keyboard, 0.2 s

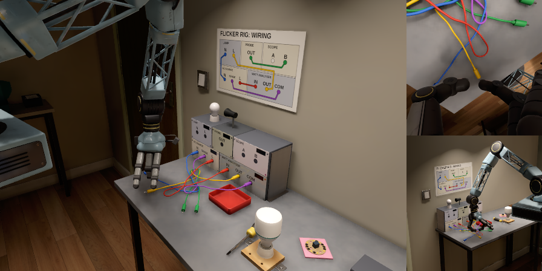R -196 554 938, -2 99 -16, -5 -16 -99, 17, tips 0 -21 158, 30 125 157, 0 19 160, -30 125 157. Base. Camera 620, 0 38 92, 100 1 0

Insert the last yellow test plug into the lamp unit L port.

> d5 f19 s6
